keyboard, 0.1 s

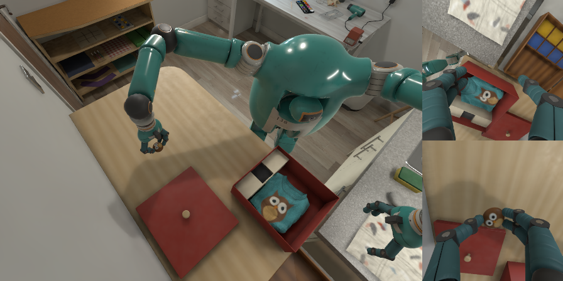R -200 665 351, -1 100 0, 59 0 80, 31, tips 0 -24 145, 12 24 146, -12 24 147. L 454 586 49, 1 100 1, -36 1 -93, 91, tips 0 55 145, 12 -53 147, -12 -53 147. Base. Camera 799, 1 87 49, 100 -1 0

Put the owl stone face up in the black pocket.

R> d15 r2 s5 x15
